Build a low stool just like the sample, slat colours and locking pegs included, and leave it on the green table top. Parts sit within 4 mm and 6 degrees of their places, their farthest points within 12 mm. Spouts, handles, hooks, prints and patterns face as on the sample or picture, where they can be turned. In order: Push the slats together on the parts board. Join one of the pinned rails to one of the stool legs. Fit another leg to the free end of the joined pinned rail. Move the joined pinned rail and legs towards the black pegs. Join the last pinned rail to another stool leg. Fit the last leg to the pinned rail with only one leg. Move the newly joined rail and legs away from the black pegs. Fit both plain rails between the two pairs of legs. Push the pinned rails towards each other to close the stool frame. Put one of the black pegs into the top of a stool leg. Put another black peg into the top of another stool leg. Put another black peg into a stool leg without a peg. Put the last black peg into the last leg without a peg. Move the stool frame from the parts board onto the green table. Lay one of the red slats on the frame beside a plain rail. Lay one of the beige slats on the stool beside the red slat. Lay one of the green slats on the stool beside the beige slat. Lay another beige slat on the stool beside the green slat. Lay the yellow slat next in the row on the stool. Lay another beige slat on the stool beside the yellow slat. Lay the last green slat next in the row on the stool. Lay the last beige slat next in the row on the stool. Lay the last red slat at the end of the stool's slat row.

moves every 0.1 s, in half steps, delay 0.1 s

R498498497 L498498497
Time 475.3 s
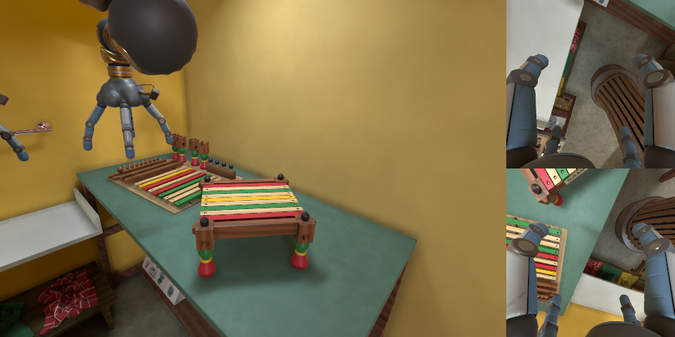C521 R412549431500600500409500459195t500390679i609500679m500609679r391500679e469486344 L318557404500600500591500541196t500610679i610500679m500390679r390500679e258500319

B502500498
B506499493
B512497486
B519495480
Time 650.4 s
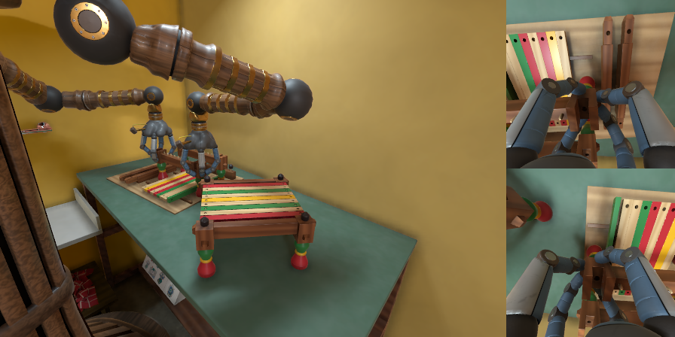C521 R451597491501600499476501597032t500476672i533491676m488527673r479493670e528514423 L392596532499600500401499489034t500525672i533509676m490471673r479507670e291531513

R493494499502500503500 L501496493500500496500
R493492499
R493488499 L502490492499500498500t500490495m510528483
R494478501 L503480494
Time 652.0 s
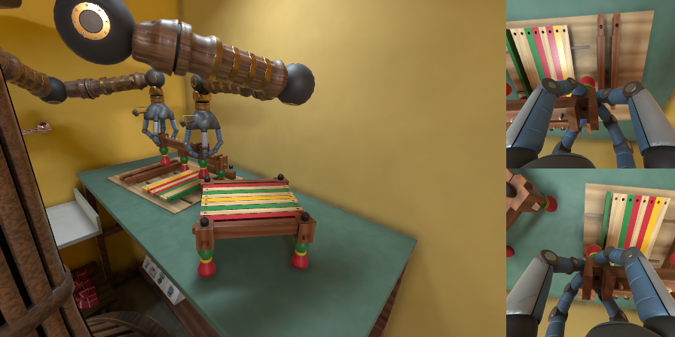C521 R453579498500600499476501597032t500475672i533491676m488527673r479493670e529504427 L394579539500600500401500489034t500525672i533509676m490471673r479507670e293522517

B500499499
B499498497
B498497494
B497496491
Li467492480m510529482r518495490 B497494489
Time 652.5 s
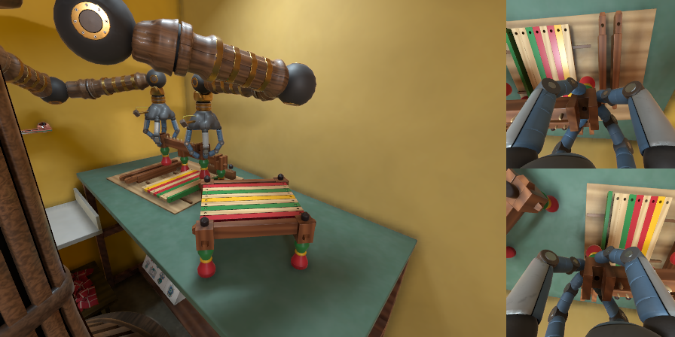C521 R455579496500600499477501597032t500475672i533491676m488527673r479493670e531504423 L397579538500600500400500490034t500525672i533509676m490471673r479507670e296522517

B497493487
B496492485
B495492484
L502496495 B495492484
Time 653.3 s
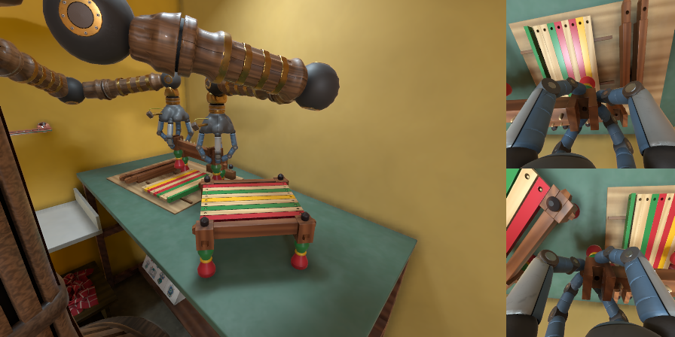C521 R471579482500600499486501599032t500475672i533491676m489527673r479493670e539504402 L417579529500600500400500500034t500525672i533509676m490471673r479507670e315522518

B498495490
B498496493
B498498495
hold
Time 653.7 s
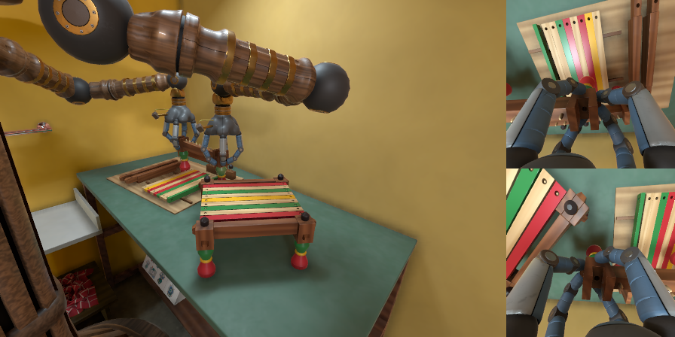C521 R476579477500600499489501599032t500475672i533491676m488527673r479493670e541504396 L423579526500600500400500502034t500525672i533509676m490471673r479507670e320522517

hold
hold
hold
Lt500491495m511529481r518496489
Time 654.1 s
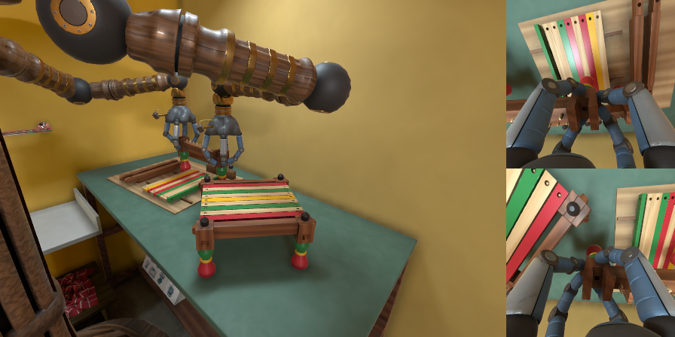C521 R476579477500600499489501599032t500475672i533491676m488527673r479493670e541504396 L423579525500600500400500503034t500525672i533509676m490471673r479507670e320522517

hold
Rm511470480
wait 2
R487498498502500499500 L489498492
R477500492502498499500 L476498486
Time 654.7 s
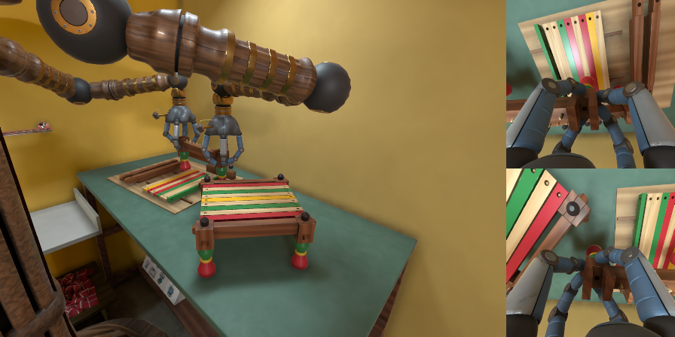C521 R475579477500600500489500599032t500475672i533491676m489527673r479493670e541505397 L422579525500600500400500503034t500525672i533509676m490472673r479507670e319522517

R457500485r516503491 L456498479500498500500e461500496
R440498479500496500500 L436498472500496500500e440478499
R420498471498494501500 L414500461497494499500e417482491
R404500467499496503500 L397500454496494500500t500491496r517496490e407502476
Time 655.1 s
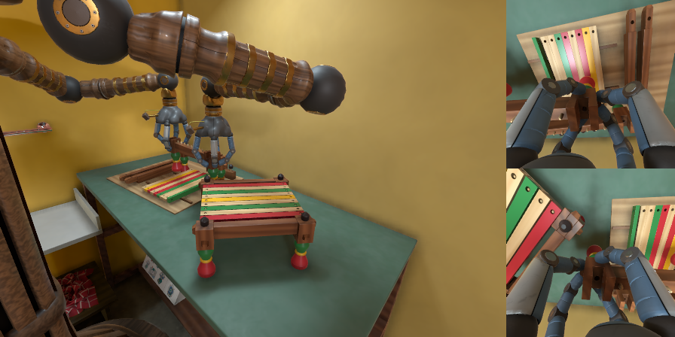C521 R463580472500600499486501599032t500475672i533491676m488527673r479493670e539506402 L409579519500600500400500499034t500525672i533509676m490472673r479507670e305520516

R398502465499494503500 L391500453497494502500e401482478
R397500463498494501500t500509496 L389500449497494502500e397468475
R400502464499494503500 L389500449497494502500e401486461
R405506466497494504500 L399504454497494502500e407502453
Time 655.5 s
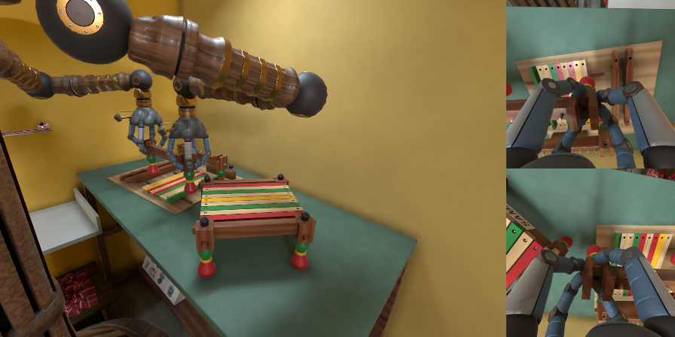C521 R441581465500600499481501598032t500475673i533491676m488527673r479493670e531511414 L384580509500600499400499495034t500525673i533508676m490472673r479507670e281517509

R431524474 L425522464497496502500
R460540486499498503500 L456540479497498502500
R484538493 L483538489
R498526497 L499526494
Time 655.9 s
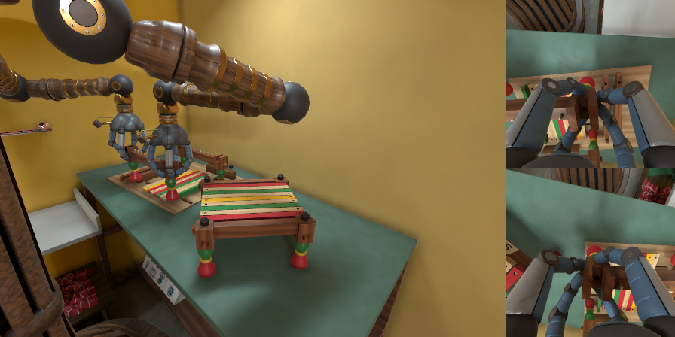C521 R430588461499600497479503598032t500475673i533491676m488527673r479493670e526518420 L372587504499600497400499493034t500525673i533508676m490472673r479507670e270520501

R501512497 L503512498
hold
hold
R503504496500498500500 L501504490498498501500
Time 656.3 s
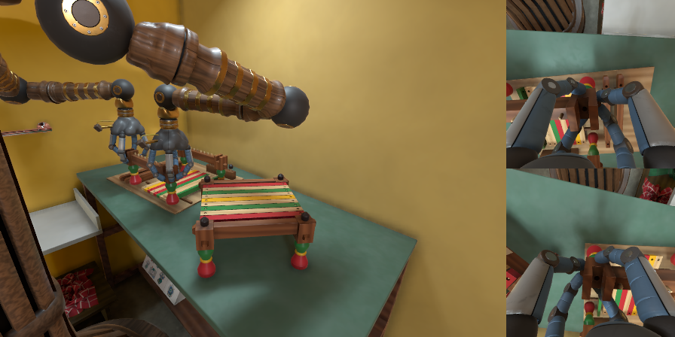C521 R430590461498600497479503598032t500475673i533491676m488527673r479493670e526519420 L373589504498600497400498493034t500525673i533509676m490472673r479507670e270521500

R507512496500496500500i465511478m511469479 L502512487497496499500
R508524498 L503524489497496499500
R505532497498498501500e501512490 L503532489
R503528498e500508496 L503528494
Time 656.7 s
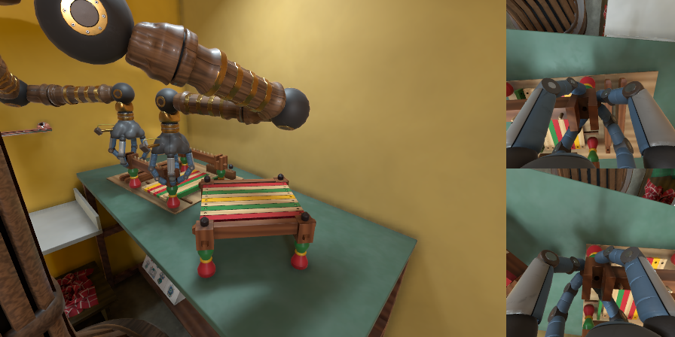C521 R431595461499600496476504597032t500475673i533491676m488527673r479493670e526520418 L373594502498600496401497490034t500525673i533508676m490472673r479507670e270525499

R499518498e502508495 L502520495
R499508498e501504497 L501508497
hold
R499502498
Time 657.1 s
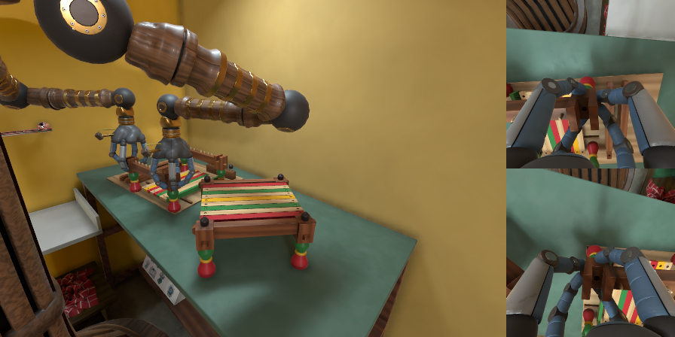C521 R431597461499600496476504597032t500475673i533491676m488527673r479493670e526521418 L373597502498600496401498490034t500525673i533509676m489472673r479507670e270526499

hold
hold
R496502500 L504500495
R492502502 L510500492
R490502506 L512500489
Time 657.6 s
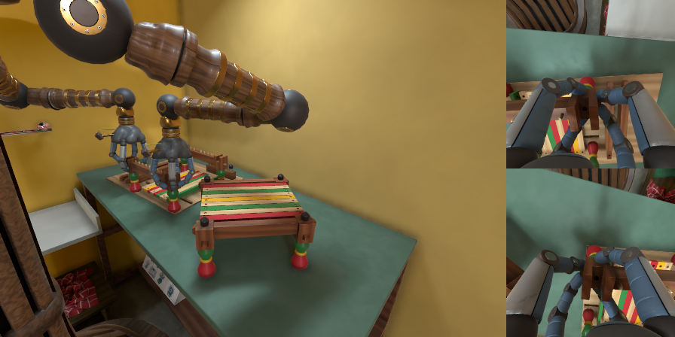C521 R431597461499600495476504597032t500475673i533491676m488526673r479492670e525521418 L373597502497600496401497490034t500525673i533509676m489472673r479508670e271526499

R484502509 L517500486
R481502511t500514492i467510481m512475485r518509489 L521500484t500487492i468490481m511524486r518491490
R477502513 L523500480
R474502515 L526500476
